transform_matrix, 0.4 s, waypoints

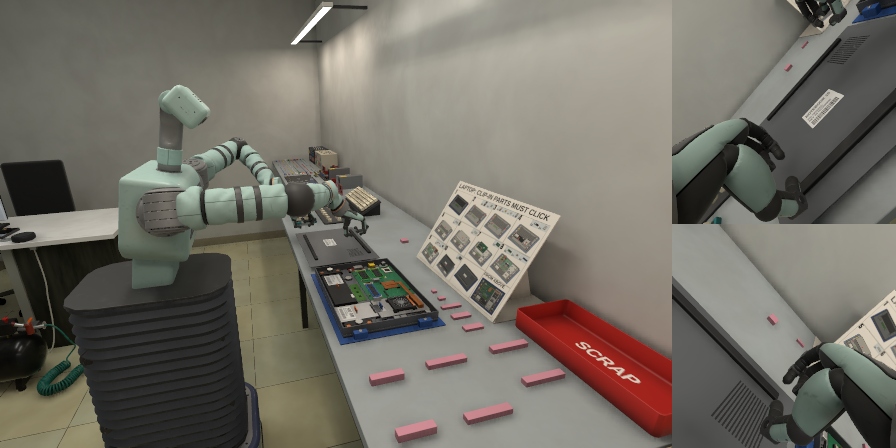R 634 50 74, 5 -1 -100, 100 0 5, 14, tips 14 21 90, 14 58 92, 5 37 63. L 482 252 58, 6 0 -100, -100 1 -6, 14, tips 14 -21 91, 14 -58 91, 5 -37 62. Base. Camera 279 -1111 534, 22 92 -32, 97 -25 -3
right matrix: 0.001 0.999 0.050 0.634 1.000 -0.001 -0.007 0.050 -0.007 0.050 -0.999 0.074; gripper: 0.014; thumb: 0.014 0.021 0.090; index: 0.014 0.058 0.092; middle: 0.005 0.037 0.063
left matrix: -0.006 -0.998 0.063 0.482 -1.000 0.006 0.001 0.252 -0.002 -0.063 -0.998 0.058; gripper: 0.014; thumb: 0.014 -0.021 0.091; index: 0.014 -0.058 0.091; middle: 0.005 -0.037 0.062
base: 0.000 0.000 0.000

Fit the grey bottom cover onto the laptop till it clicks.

right matrix: 0.001 0.999 0.046 0.636 1.000 0.000 -0.003 0.048 -0.003 0.046 -0.999 0.073; index: 0.014 0.057 0.091
left matrix: -0.006 -0.998 0.059 0.484 -1.000 0.006 0.004 0.250 -0.005 -0.059 -0.998 0.059; gripper: 0.013; thumb: 0.015 -0.021 0.090; middle: 0.005 -0.037 0.063
base: 0.001 -0.001 0.000
